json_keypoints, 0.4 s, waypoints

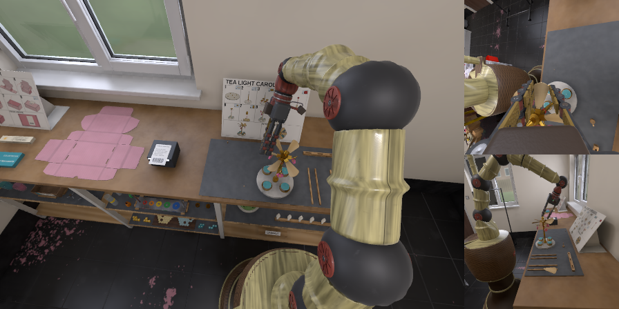R 518 77 243, -46 23 -86, 89 8 -46, 36. Base. Camera 50 194 865, 57 1 -82, 2 -100 0
{"arm": {"points": [573.9, 50.4, 345.7, 493.5, 75.1, 255.7, 543.1, 79.8, 230.1]}, "base": [0.0, 0.0, 0.000]}

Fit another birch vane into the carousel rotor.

{"arm": {"points": [572.6, 44.0, 344.9, 508.1, 70.1, 246.6, 525.8, 71.8, 237.5]}, "base": [0.0, -0.1, 0.000]}
